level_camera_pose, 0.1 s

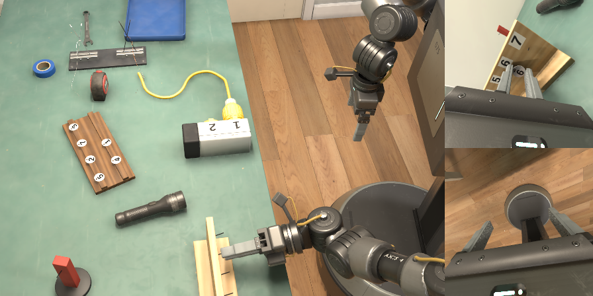R 343 961 869, 0 100 0, 5 0 100, 110. L 20 971 499, -96 24 -14, 18 93 32, 24. Base. Camera 1044, 1 78 63, 100 -1 0
R586740467500600500505500600110 L505743375404524486518593532024 B500500500

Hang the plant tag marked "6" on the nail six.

L504743374404524486518593532022
